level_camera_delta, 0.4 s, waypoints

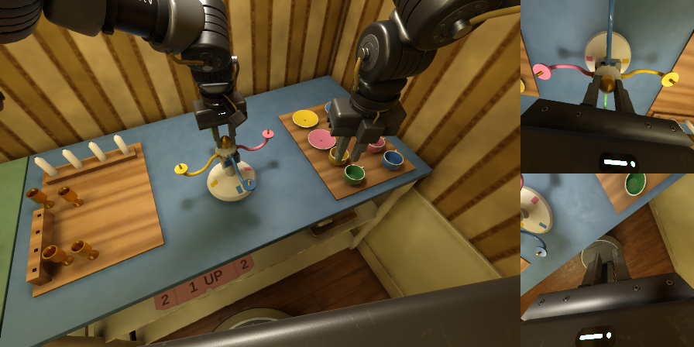R 175 367 319, 0 100 0, 100 0 2, 22. L -88 441 429, 0 100 0, -94 0 -34, 25. Base. Camera 1377, 0 80 60, 100 0 0

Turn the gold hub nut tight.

R500500499 L499497499500501500513 B500500500
